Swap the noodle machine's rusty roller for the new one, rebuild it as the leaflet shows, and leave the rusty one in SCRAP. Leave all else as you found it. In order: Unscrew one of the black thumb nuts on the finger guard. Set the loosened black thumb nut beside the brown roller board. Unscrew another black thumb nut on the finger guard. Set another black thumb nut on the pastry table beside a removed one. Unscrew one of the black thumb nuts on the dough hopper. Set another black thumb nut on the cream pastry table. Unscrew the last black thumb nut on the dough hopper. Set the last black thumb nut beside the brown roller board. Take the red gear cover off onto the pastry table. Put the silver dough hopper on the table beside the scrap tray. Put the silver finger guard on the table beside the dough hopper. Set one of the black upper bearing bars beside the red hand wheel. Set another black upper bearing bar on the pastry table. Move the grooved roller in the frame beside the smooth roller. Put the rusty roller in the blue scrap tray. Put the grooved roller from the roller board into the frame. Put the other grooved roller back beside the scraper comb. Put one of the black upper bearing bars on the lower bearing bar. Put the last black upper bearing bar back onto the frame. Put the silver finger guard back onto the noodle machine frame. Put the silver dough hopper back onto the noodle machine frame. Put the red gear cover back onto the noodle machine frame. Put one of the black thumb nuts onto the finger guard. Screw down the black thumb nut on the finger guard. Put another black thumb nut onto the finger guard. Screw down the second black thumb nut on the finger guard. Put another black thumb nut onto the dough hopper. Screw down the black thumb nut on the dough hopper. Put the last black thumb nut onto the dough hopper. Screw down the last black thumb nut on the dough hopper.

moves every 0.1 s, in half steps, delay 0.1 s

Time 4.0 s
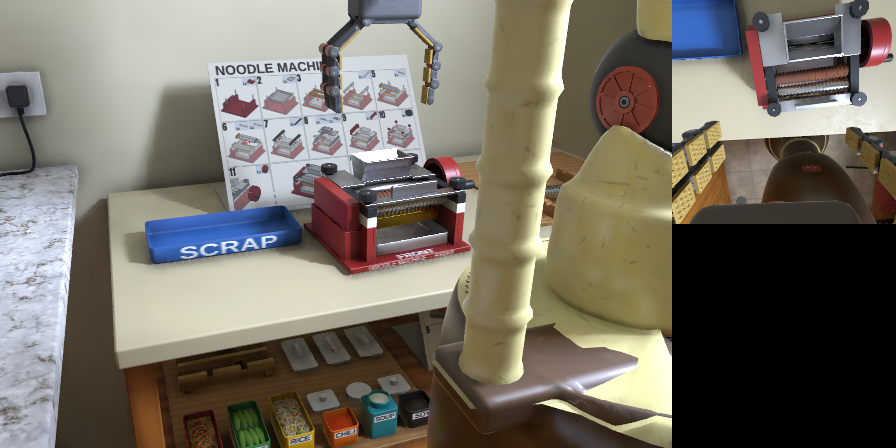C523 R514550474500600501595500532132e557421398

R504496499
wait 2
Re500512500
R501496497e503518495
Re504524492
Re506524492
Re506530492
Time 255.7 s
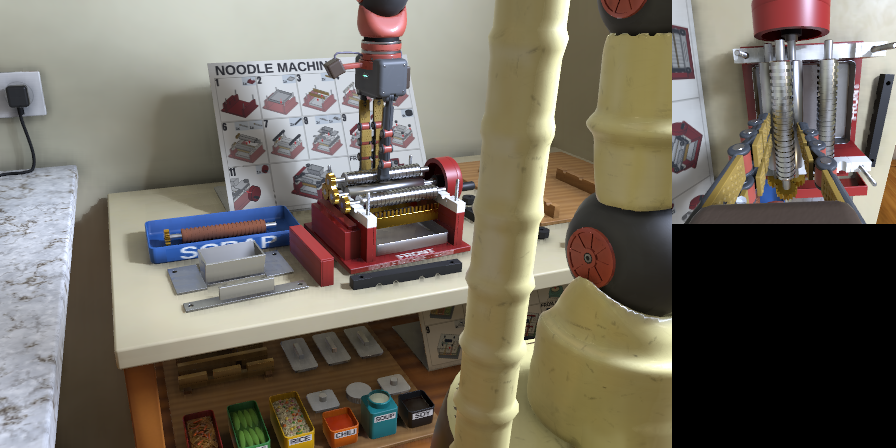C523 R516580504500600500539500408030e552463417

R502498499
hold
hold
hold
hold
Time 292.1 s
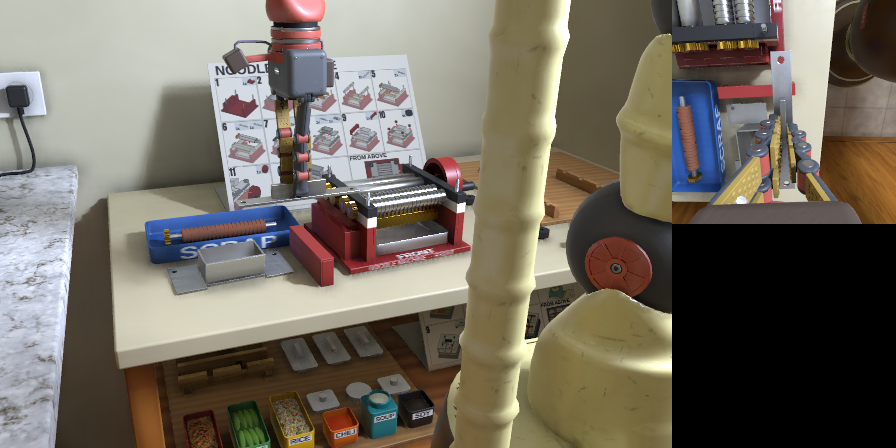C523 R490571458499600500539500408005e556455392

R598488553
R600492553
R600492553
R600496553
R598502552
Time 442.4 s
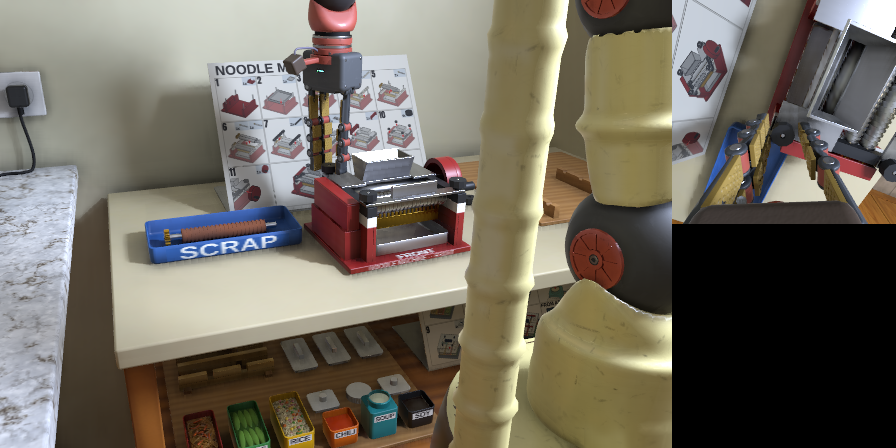C523 R496579506499600500579501439034e544466423

R502496499501374502500
R502496499500374500500
R504498499500374500500
R504498499500374500500
R504496499499374503500
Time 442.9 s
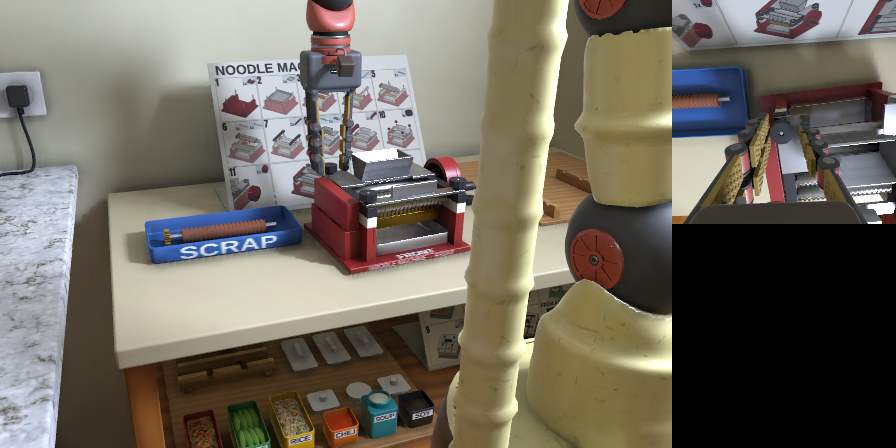C523 R496579506500600499591500542034e543467423

R501496497499374503500
R502496499501374502500
R503498497501374502500
R504496499501374502500
R504496499500374500487
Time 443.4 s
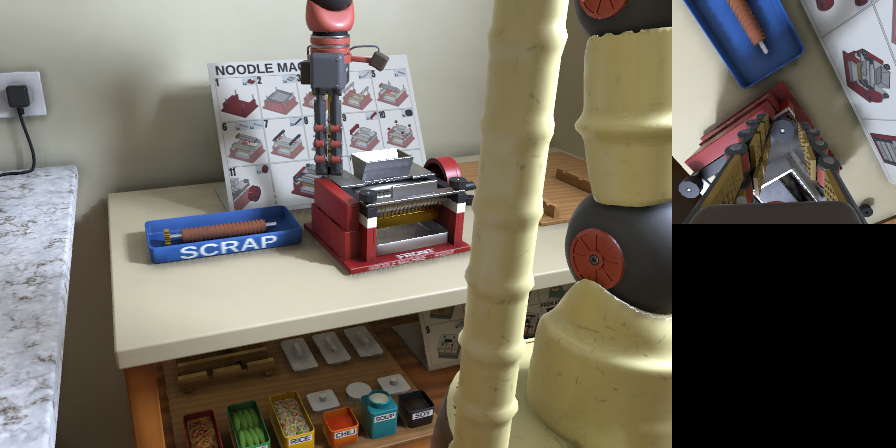C523 R496579506501600499505501600034e543467423

R502496499500374500500
R501498497500382500500
R501498497501422502500
R504496499
hold
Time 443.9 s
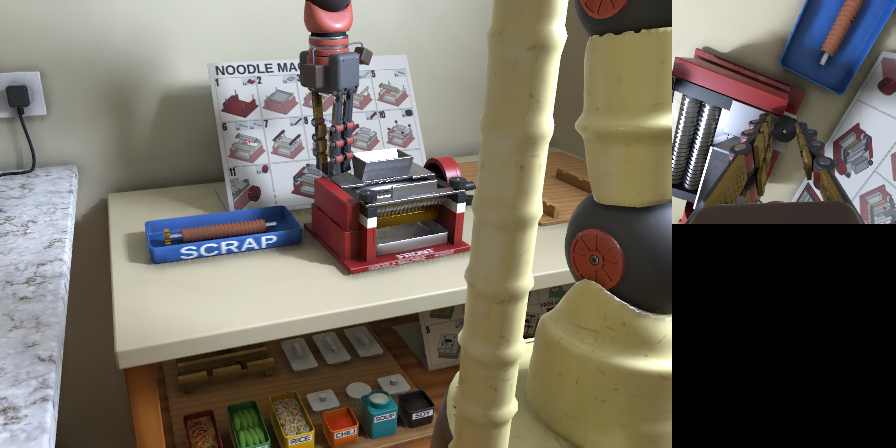C523 R496579506501600501425500567026e543467422

hold
hold
hold
R505496496499548498500
R505496496499598498500
R505496496499626498500
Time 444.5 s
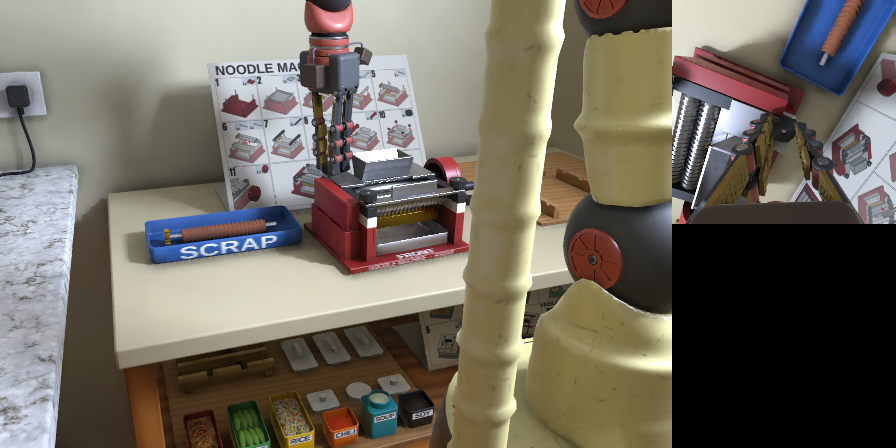C523 R496579506501600501439500579026e543466422

R505496496499628498500
R506496498499628498500
R504496499500630500500
R504496501500630500500
R504496501500630500500
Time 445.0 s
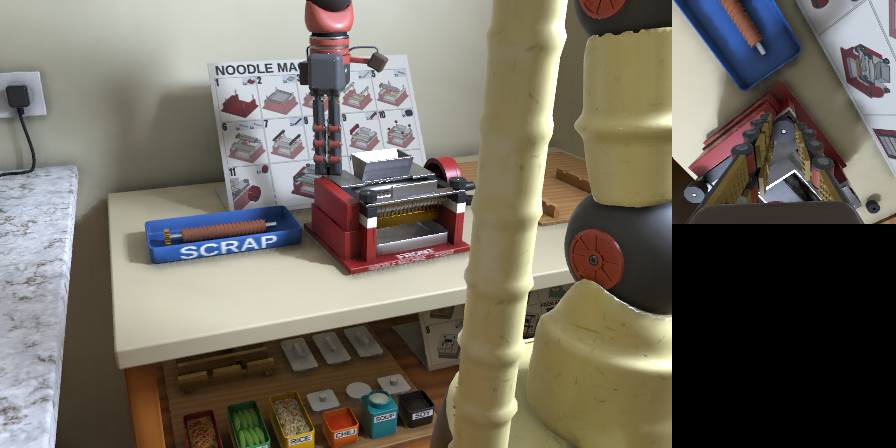C523 R496579506501600499532500595026e543467423

R505496503499628498500
R505496503499628498500
R506496505501630497500
R506496505501630497500
R508496504503630497500
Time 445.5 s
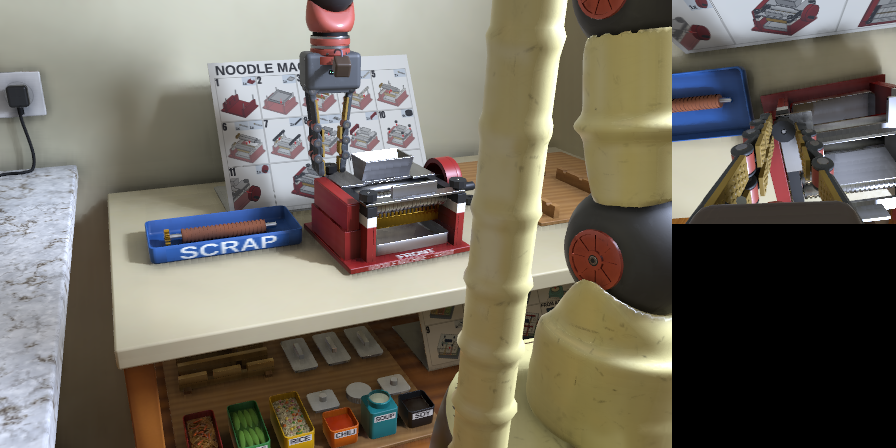C523 R496579505499600498600501505026e543467423

R508496504503628497500
R509496503503630497500
R510496505501630497500
R512496505501630496500
R511496503501628496500
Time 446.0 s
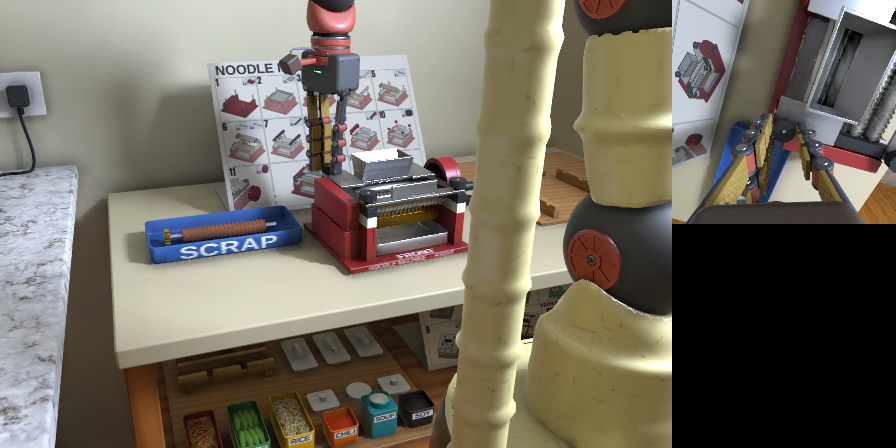C523 R495579506498600499559501420026e544466423

R513496502501628496500
R513496500501630496514
R513496500501630496508
R513496500501622496500
R512496498501580496500
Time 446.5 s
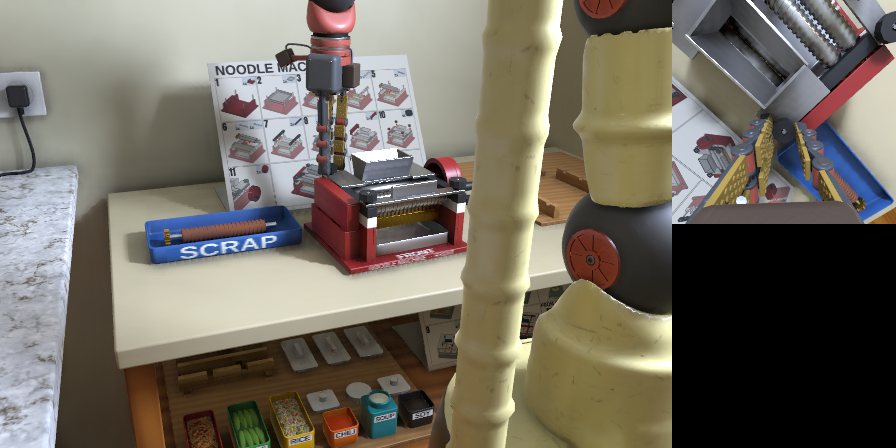C523 R495579506498600501456500410026e544466422

R506496500501528496500
R502496499499460498500
R502496499500408500500
R502496499501380502500
R501496497501374502500
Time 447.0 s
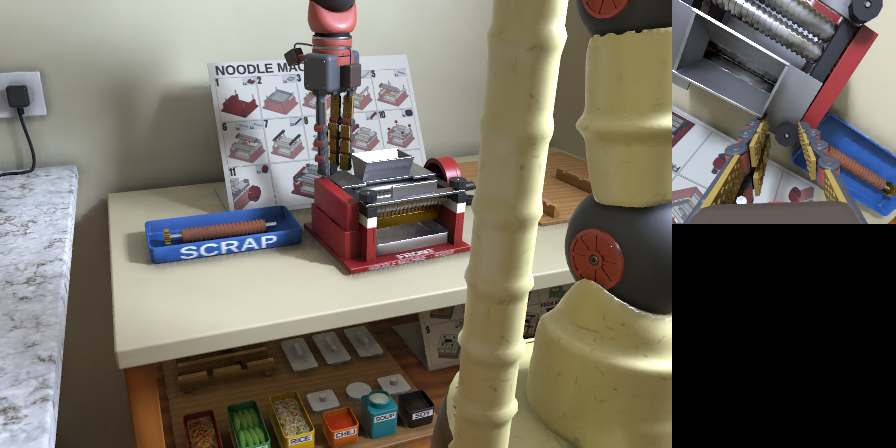C523 R496579506499600501452500413034e544466422

R501496497500374500500
R502496499500374500500
R502496499501374502500
R504496499499374503500
R504498499498374501500
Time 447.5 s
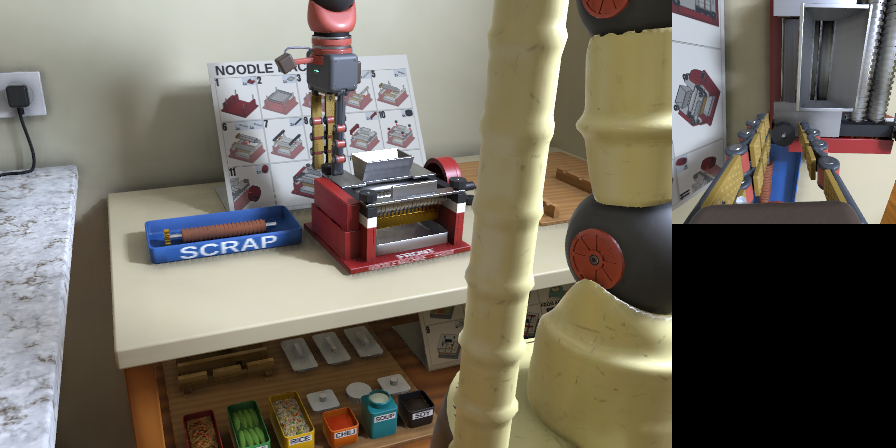C523 R496579506499600500555501417034e544466422

R502498499500374500500
R502498499501374502500
R503496497499374503500
R504496499499374503500
R504496501500374500500
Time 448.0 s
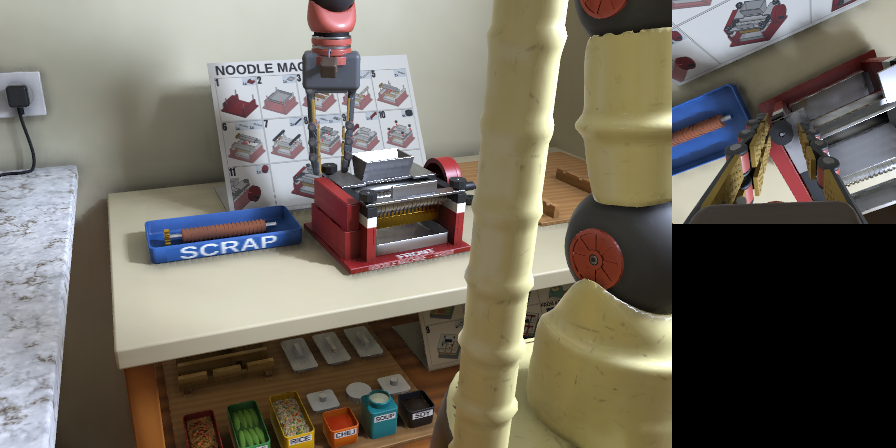C523 R496579506499600499599501510034e544467423

R504498499500374500500
R501496497501374502500
R501496497501374502500
R504496499501374502500
R504498499500374500500
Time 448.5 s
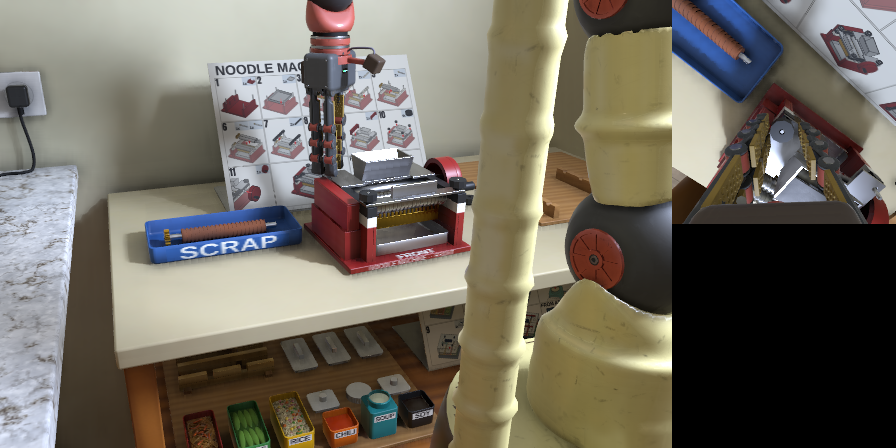C523 R496579506501600499537500593034e543467423

R502498499498374501487
R501496497499374503500
R502496499499382503500
R504496499501422502500
hold
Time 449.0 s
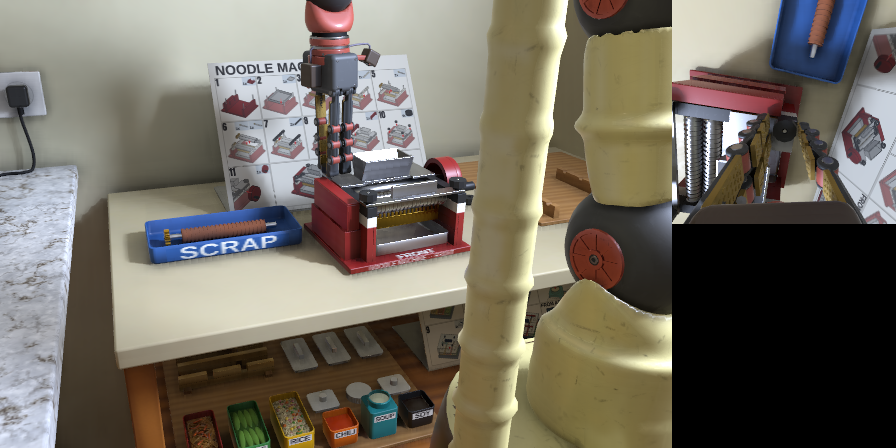C523 R496579507501600500430501571028e543467423

R505498494500494500500
hold
hold
hold
hold
R505498494499544498500
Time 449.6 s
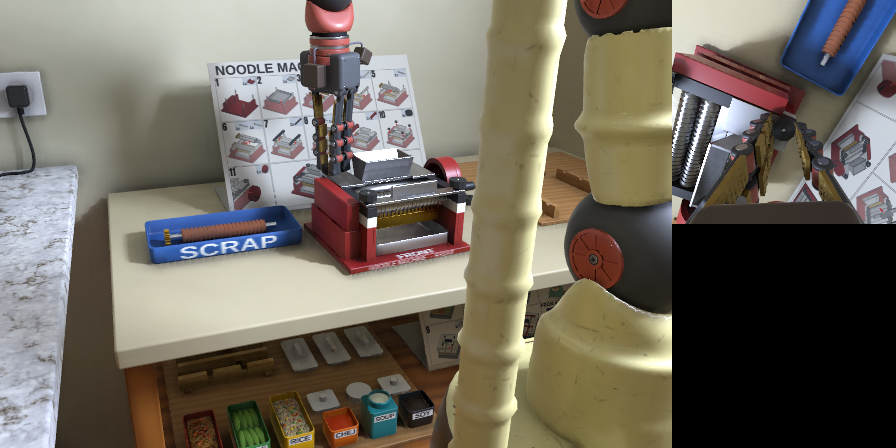C523 R496579507501600501425500566026e543467423

R505498494499588498500
R505498494499614498500
R503498495500616500500
R503498497499616498500
R502498499499614498500
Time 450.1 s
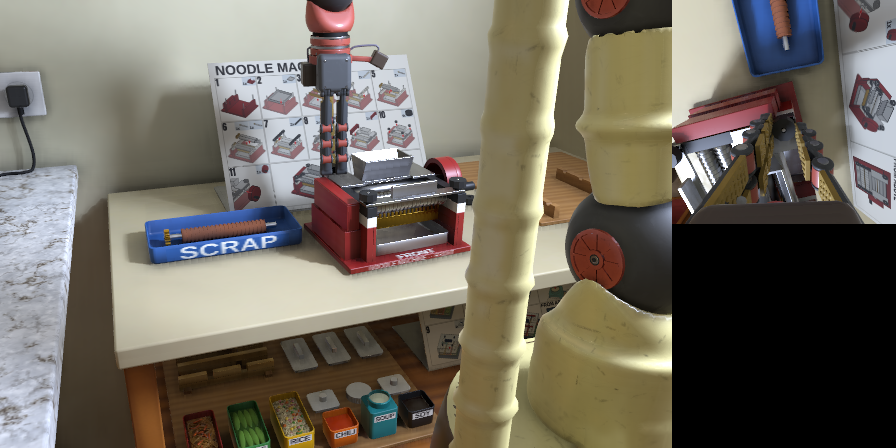C523 R496579506501600500492500600026e543467423

R502498499500614500500
R503498501500612500500
R503498501500596500500
R503498503502580499500
R504498505502570499500
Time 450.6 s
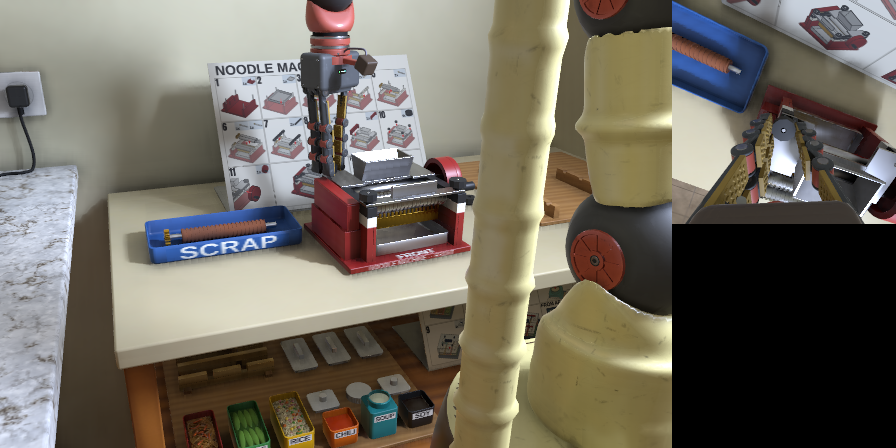C523 R496579505500600498578501563026e543467423

R504498505502566499500
R504498505502566499500
R506498506504566499500
R506498506504568499500
R506498506504566499500
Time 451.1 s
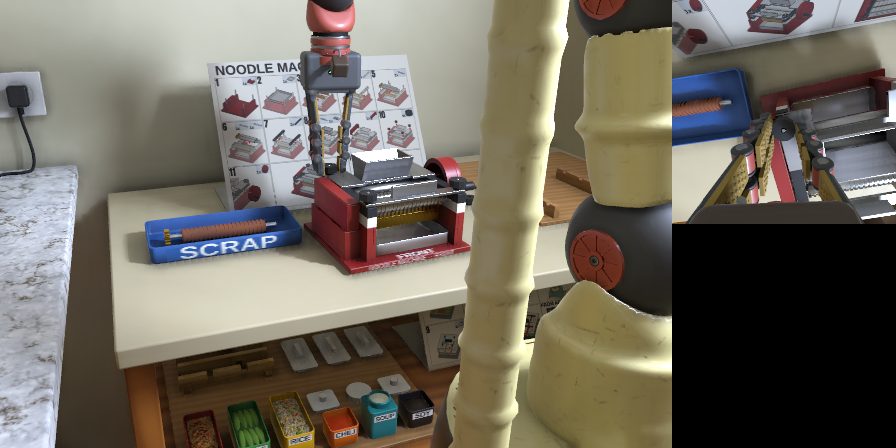C523 R496579505499600498599501511026e543467423

R506498506501566497500
R508498506501566497500
R508498506503568497500
R510498505503568497500
R510498505503566497500
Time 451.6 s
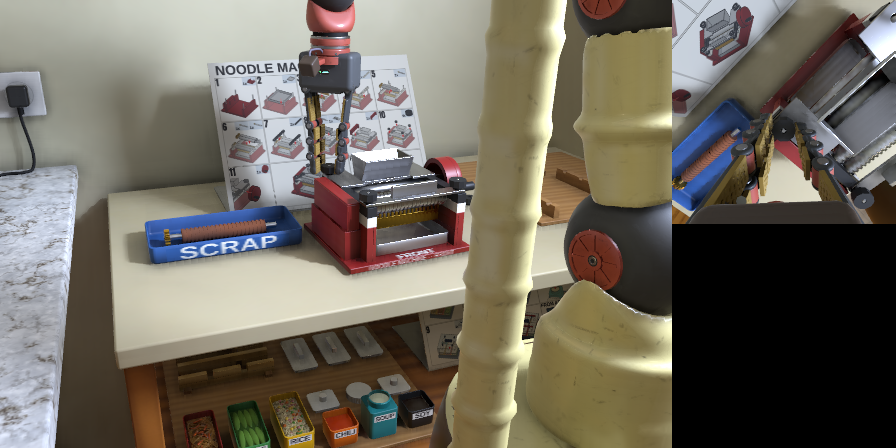C523 R495579505498600498592501460026e544467423

R510498505503566497500
R512498505503566497500
R512498505503568497500
R514498504501568497500
R514498504501564496500
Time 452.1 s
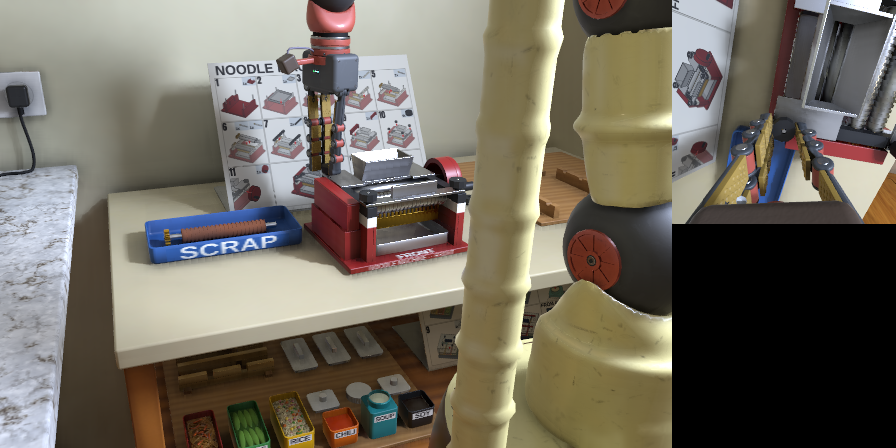C523 R495579506498600499555501416026e544466423

R513498502501550496500
R513498502503534495500
R511498501501526497500
R511498501501522497500
R509496501501522497505
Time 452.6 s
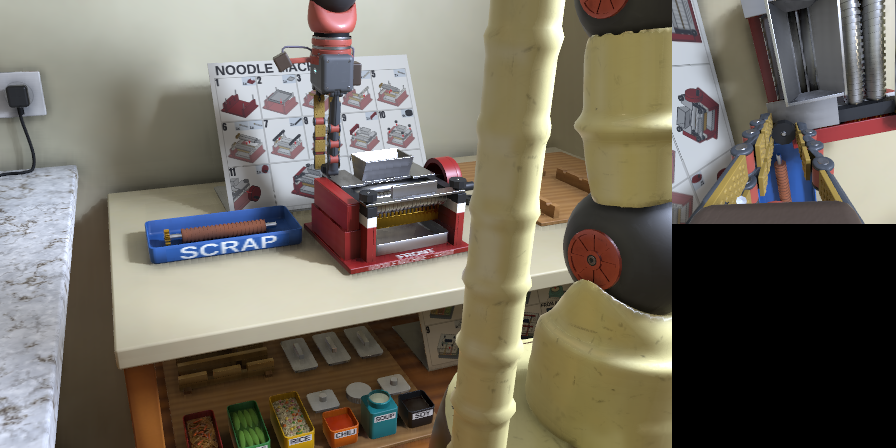C523 R496579506498600500522500402026e544466422

R507496502501526497500
R507496502501540497500
R507498502501552497500
R502496499500486500500
hold
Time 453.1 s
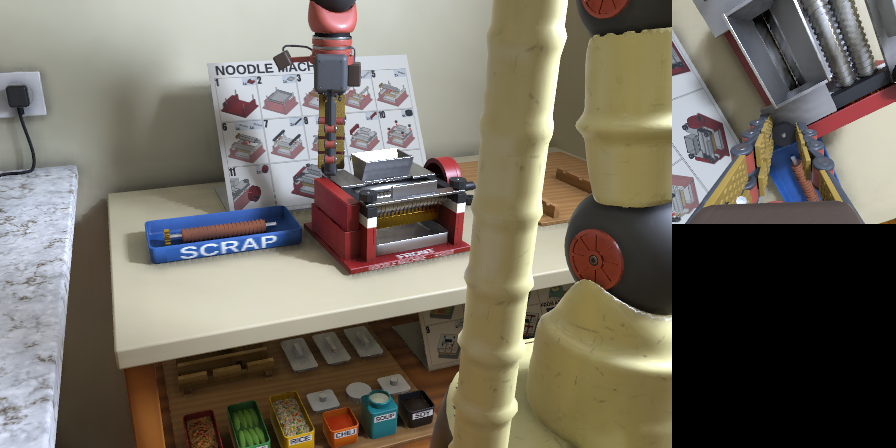C523 R496579506499600500493500400026e544466422

hold
R504496499
hold
R504496499500498500515
R504496499500498500509
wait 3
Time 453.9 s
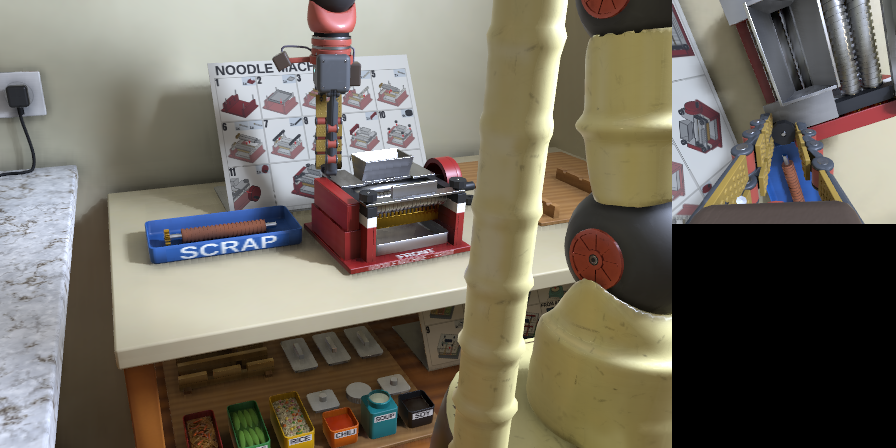C523 R496579506498600500511500401026e544466422

hold
hold
hold
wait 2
R502480499
R504460499
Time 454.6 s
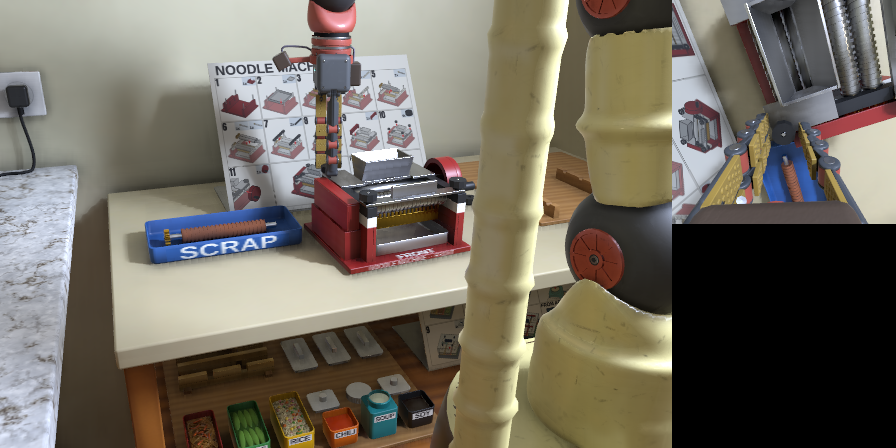C523 R496579506499600500512500401035e544466422

R514438504
R530430510500496500500
R556434527500488500500
R579444538500482500500
R594464546500476500500
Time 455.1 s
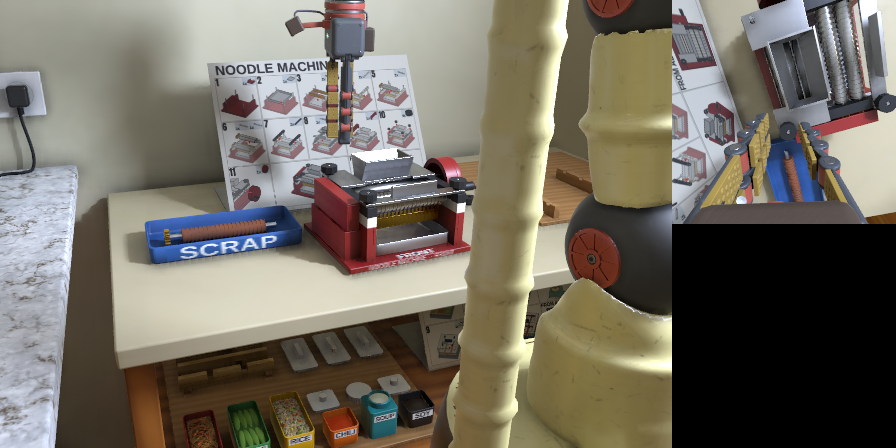C523 R505563510498600500518500402035e549463420

R599480549500472500500
R601494548500468500500
R601504548500468500500
R601512548501468497500
R600522547501470497500
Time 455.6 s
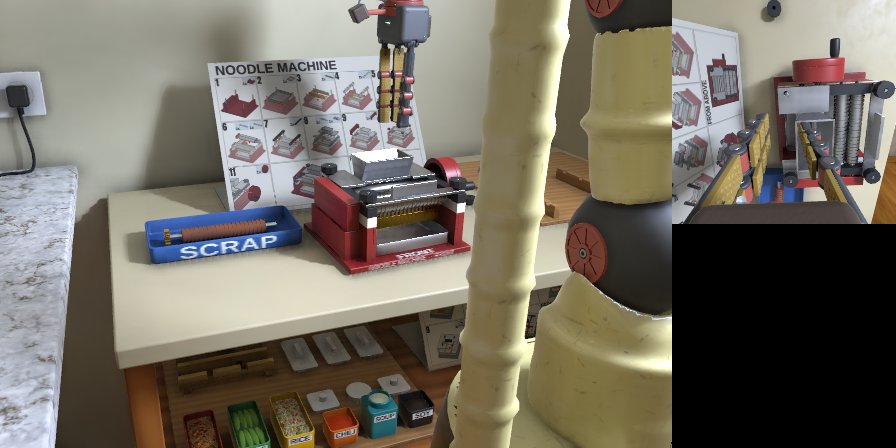C523 R530562523498600499543500410035e556464425

R598532545501470497500
R595538544502470499500
R589550544502468499500
R584558541502468499500
R576570535501470497500
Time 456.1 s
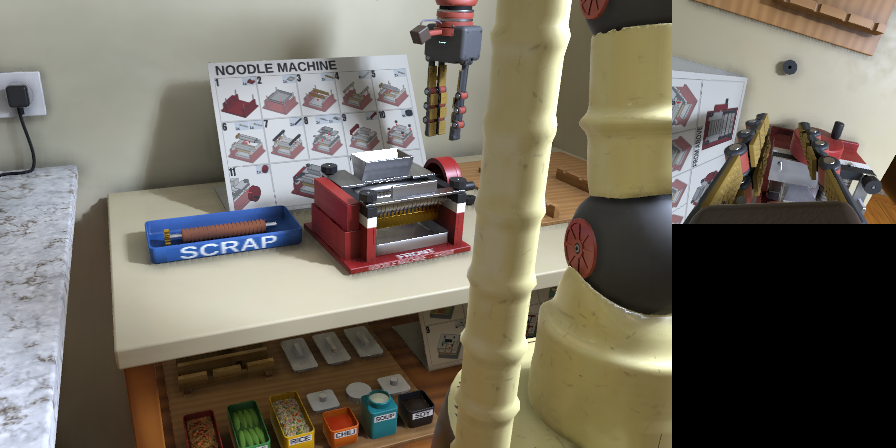C523 R551572533498600499564500423035e562468433

R566578530501472497500
R551588522502478499500
R534590517502484499500
R519574507
R507552502504496499500
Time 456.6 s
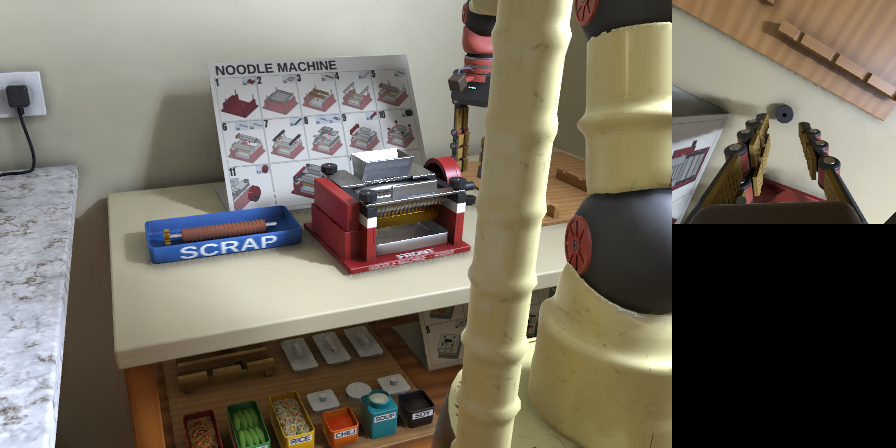C523 R565595540499600499578500437035e567478446

R499524498
R499506496502500499500
hold
hold
R497498499
hold
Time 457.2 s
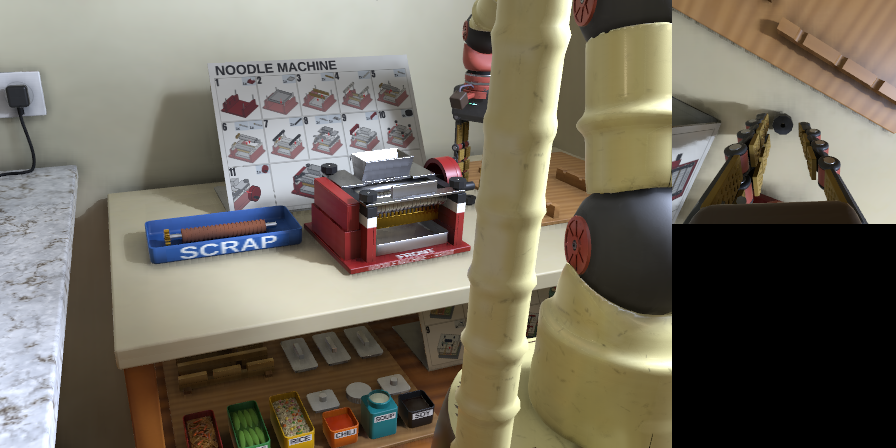C523 R566598540499600500578501438035e567479447

hold
R497496497
hold
R497498497
hold
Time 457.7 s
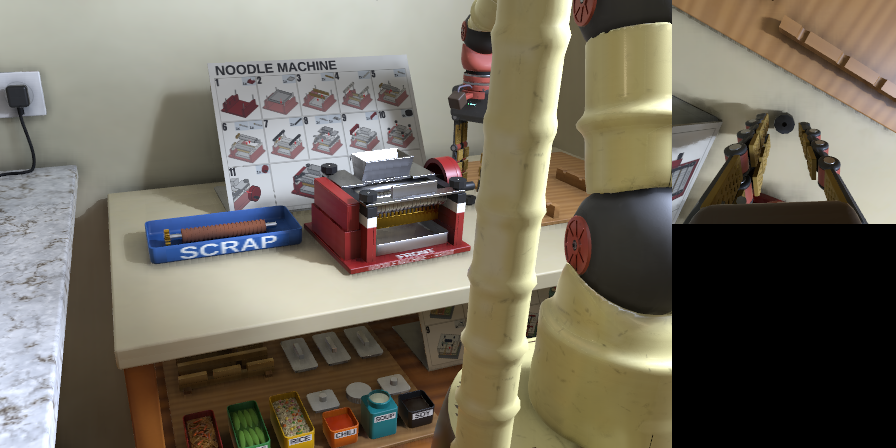C523 R565598540499600500578501438035e567479447

hold
R499496498
R499500498
R499512498
R501522497499500498500
R501526497
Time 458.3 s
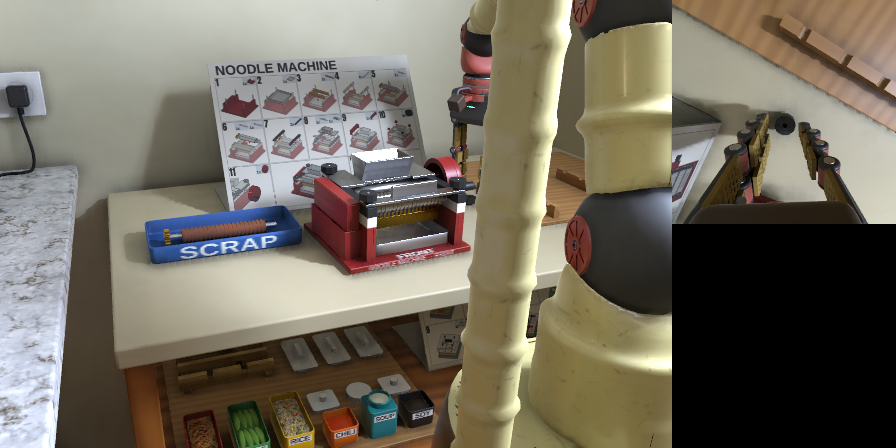C523 R565600540499600500578500437035e567479448

R499520498
R499510496
hold
hold
R499496498500500500486
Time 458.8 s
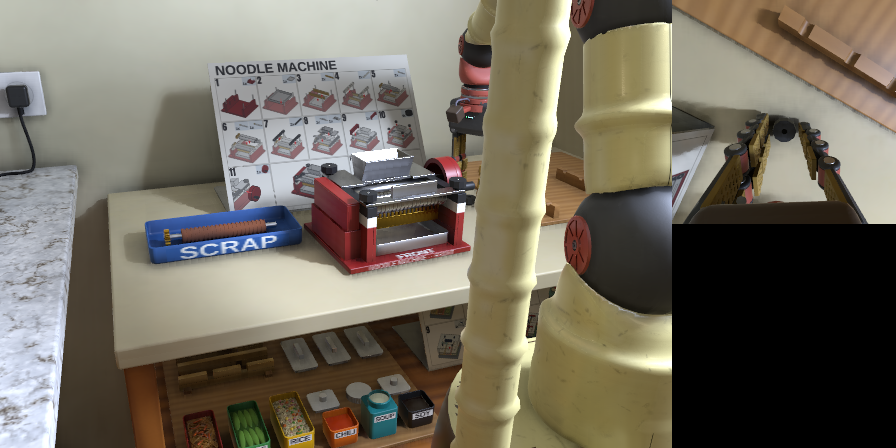C523 R565604540500600500578500438035e567481449

hold
hold
hold
hold
hold
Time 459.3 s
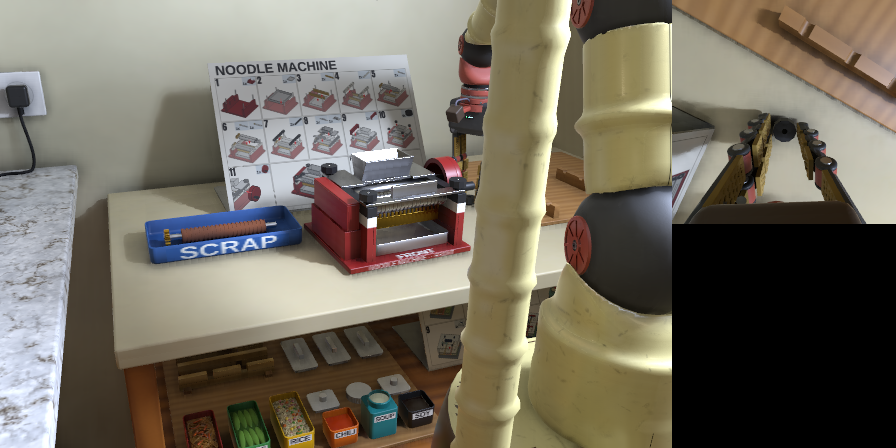C523 R565604540500600500578500438027e567481449

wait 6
R501496497
hold
hold
R501496497
hold
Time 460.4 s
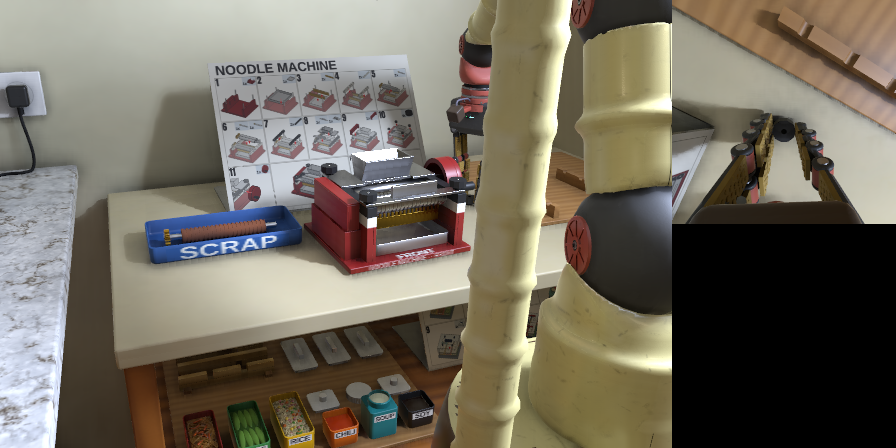C523 R565604540500600500578500438026e567481449

hold
R499474498500498500500
R494448495500494500500
R482416489503480501500
R468402478500462500500
R449398470500448500500
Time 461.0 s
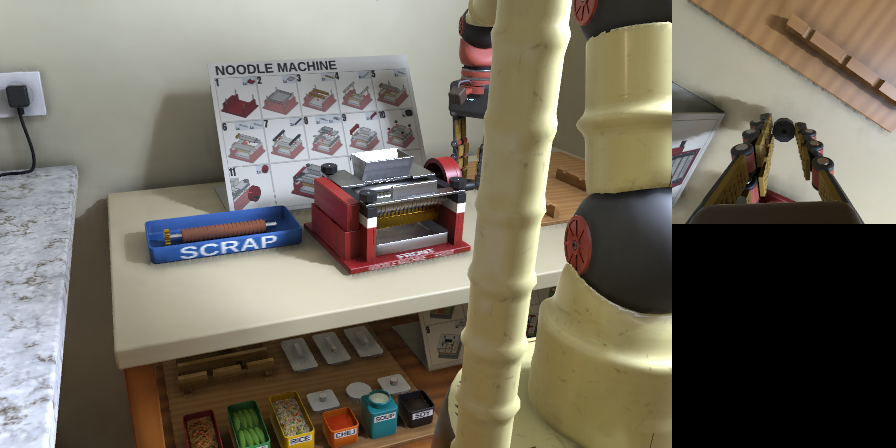C523 R563593539500600501583501445026e566478446

R434406464498442501500
R422418457498440501500
R416428451498440501500
R410444446498444501500
R413460447498452501500
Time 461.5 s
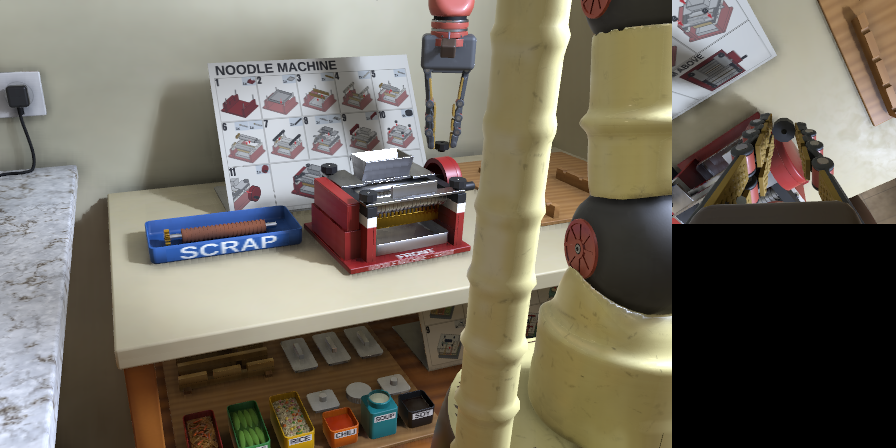C523 R545573529501600500600499492026e561468432

R431488459498468501500
R454508474499484503500
R479514488
hold
hold
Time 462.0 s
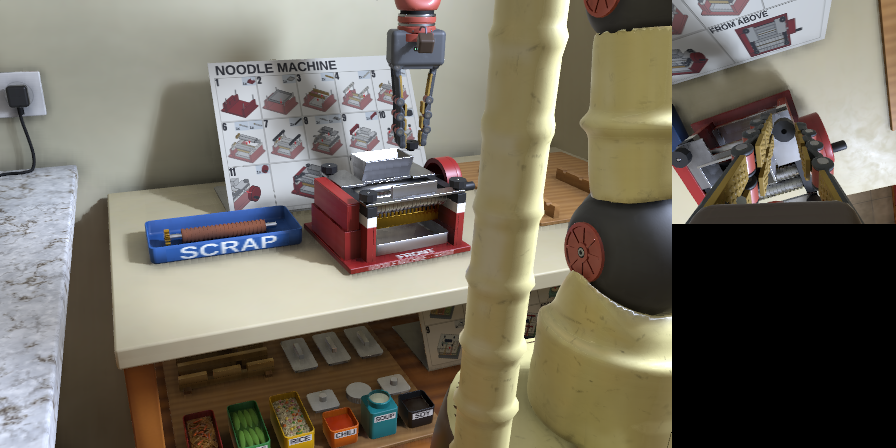C523 R532572522500600500599500511026e556465427

hold
hold
hold
R504498499
hold
hold
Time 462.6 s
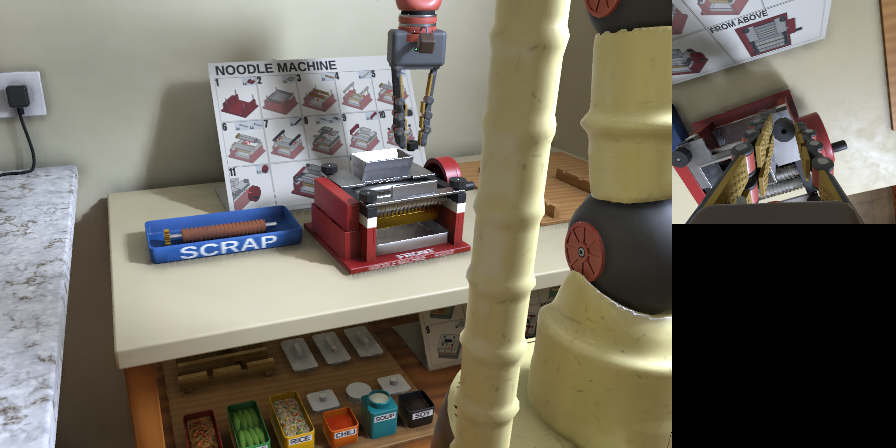C523 R533572522500600500599500511026e556465427

R502496499
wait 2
R501500497
R501502497
R501504497
R501504497
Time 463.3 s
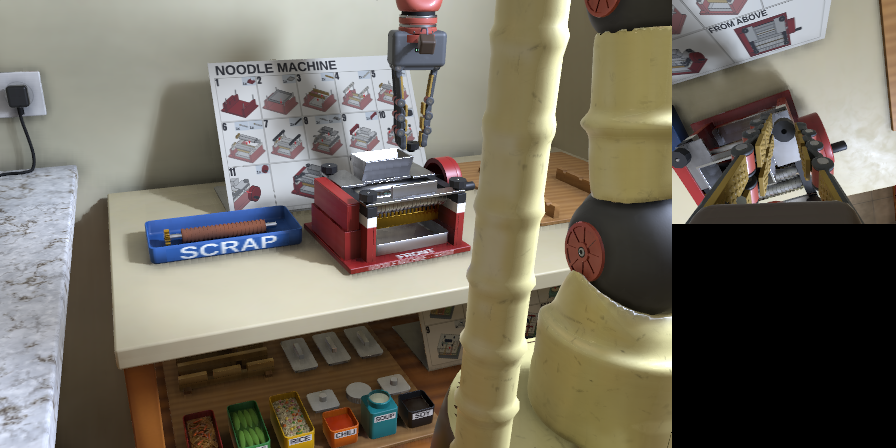C523 R532572522500600500599500511026e556466427

R501504497
R501506497
R502506499
R502508499
R502506499
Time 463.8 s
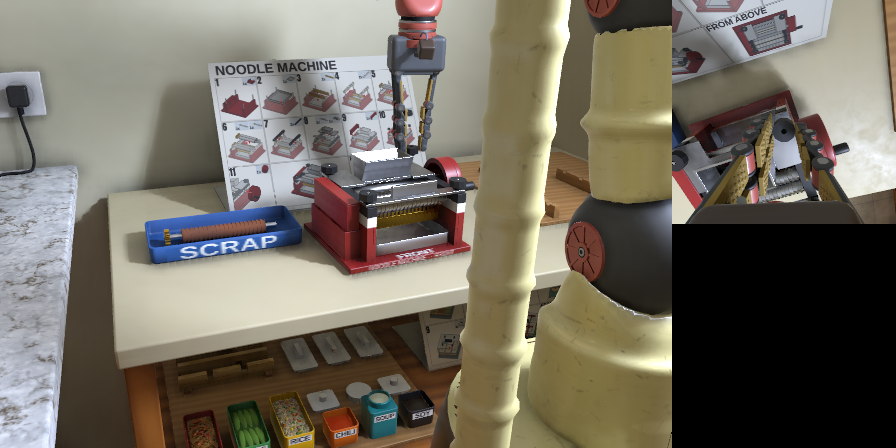C523 R532574522500600500599500511026e556466427

R502506499
R502506499
R502508499
R502506499
hold
